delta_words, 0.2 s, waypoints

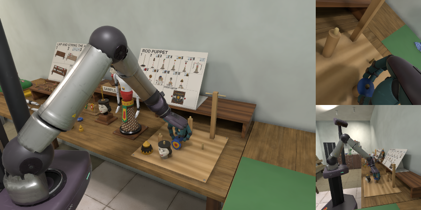R 73 541 826, 2 100 3, 98 -1 -18, 33, tips 16 22 124, 24 70 126, 6 71 125, -10 40 60, -21 41 54. Base. Camera 592, -2 42 91, 100 4 0

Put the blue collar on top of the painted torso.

R right 0 close 15t502521495i498488497m500489497r500501497l500500498
